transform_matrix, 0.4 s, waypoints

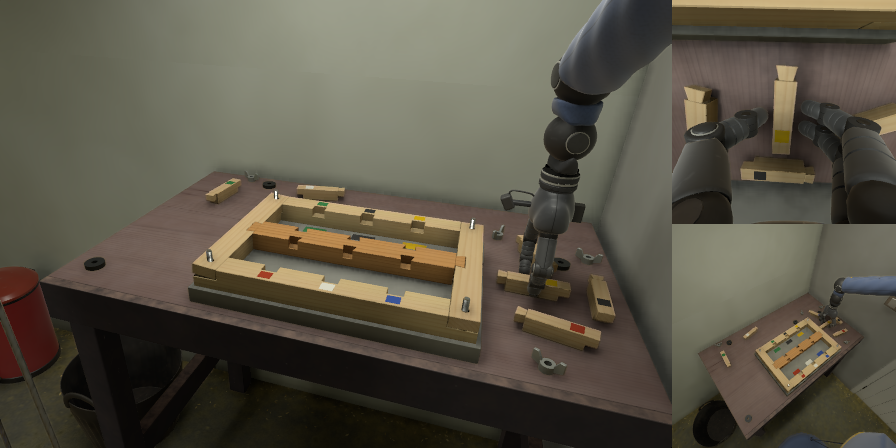R 656 -740 37, -1 0 -100, 100 -7 -1, 42, tips 0 -33 176, 15 31 178, -15 31 178. Base. Camera -142 -558 499, 87 22 -45, 26 -97 3
matrix: 0.075 0.997 -0.010 0.656 0.997 -0.075 0.000 -0.740 -0.001 -0.010 -1.000 0.037; gripper: 0.042; thumb: 0.000 -0.033 0.176; index: 0.015 0.031 0.178; middle: -0.015 0.031 0.178
base: 0.000 0.000 0.000

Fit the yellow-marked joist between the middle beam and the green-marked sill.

matrix: 0.079 0.997 -0.002 0.656 0.997 -0.079 -0.002 -0.740 -0.002 -0.002 -1.000 0.024; gripper: 0.008; thumb: 0.000 -0.019 0.175; index: 0.015 0.020 0.177; middle: -0.015 0.018 0.177
